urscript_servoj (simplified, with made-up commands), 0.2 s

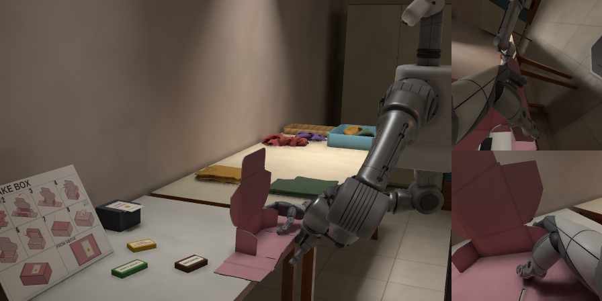R joints -9 14 -23 107 54 -19 13, 518 -73 811, 29 84 -46, 94 -15 31, 69, tips 12 12 134, 25 99 135, 7 95 135, -12 90 131. L joints 9 65 -75 130 -10 -22 4, 346 160 818, 49 -10 -87, 1 99 -10, 104, tips 9 10 133, 25 -112 135, 7 -113 136, -13 -111 132. Torso joints 800. Base. Camera -41 1653 1429, 38 -90 -19, -92 -40 2
right: servoj([-0.1596, 0.2499, -0.4031, 1.8678, 0.9416, -0.3246, 0.2231])
right: rq_move(87)
right: set_thumb([0.012, 0.012, 0.134])
right: set_index([0.025, 0.099, 0.135])
right: set_middle([0.007, 0.095, 0.135])
right: set_ring([-0.012, 0.090, 0.131])
left: servoj([0.1637, 1.1404, -1.3086, 2.2719, -0.1746, -0.3894, 0.0723])
left: rq_move(0)
left: set_thumb([0.009, 0.010, 0.133])
left: set_index([0.025, -0.112, 0.135])
left: set_middle([0.007, -0.113, 0.136])
left: set_ring([-0.013, -0.111, 0.132])
set_torso([0.800])
set_base([0.000, 0.000, 0.0000])

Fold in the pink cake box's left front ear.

right: servoj([-0.1465, 0.2688, -0.4367, 1.8341, 0.9776, -0.2600, 0.1690])
right: rq_move(75)
right: set_thumb([0.011, 0.005, 0.133])
right: set_index([0.025, 0.097, 0.135])
right: set_middle([0.007, 0.093, 0.135])
left: servoj([0.0716, 1.2498, -1.2362, 2.2284, -0.1931, -0.2403, 0.0856])
left: set_ring([-0.011, -0.113, 0.131])
set_torso([0.799])
set_base([0.000, 0.000, 0.0003])
